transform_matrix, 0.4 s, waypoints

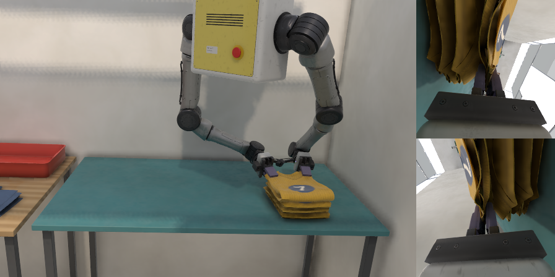R 309 -163 87, -70 -65 -30, 19 24 -95, 7. L 189 -75 88, -42 -86 -30, -18 -25 95, 8. Base. Camera -1071 -816 668, 72 63 -29, 67 -74 5
right matrix: -0.689 0.187 -0.700 0.309 0.723 0.244 -0.647 -0.163 0.050 -0.952 -0.303 0.087; gripper: 0.007
left matrix: 0.888 -0.185 -0.420 0.189 -0.456 -0.246 -0.855 -0.075 0.055 0.951 -0.303 0.088; gripper: 0.008
base: 0.000 0.000 0.000

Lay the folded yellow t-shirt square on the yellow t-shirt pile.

right matrix: -0.689 0.186 -0.700 0.309 0.722 0.250 -0.645 -0.164 0.055 -0.950 -0.307 0.087; gripper: 0.006
left matrix: 0.888 -0.183 -0.421 0.190 -0.456 -0.245 -0.856 -0.073 0.054 0.952 -0.301 0.087; gripper: 0.005
